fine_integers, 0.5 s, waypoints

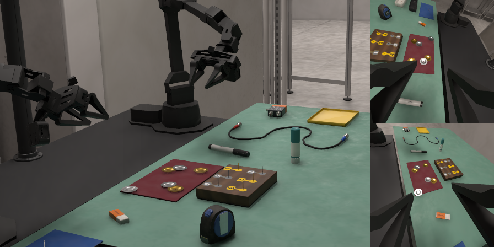R 260 -249 214, 37 72 -58, 92 -20 34, 66. L 301 173 209, -15 -76 -63, -98 17 3, 52. Camera 1100 -1295 573, -48 83 -27, 87 49 -4
26020,-24904,21402,-18499,-17611,-12449,6600,30074,17271,20887,15244,-17888,6963,5200

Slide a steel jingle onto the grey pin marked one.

26020,-24903,21406,-18523,-17606,-12431,6600,27605,-156,15927,17176,-18687,5979,5200
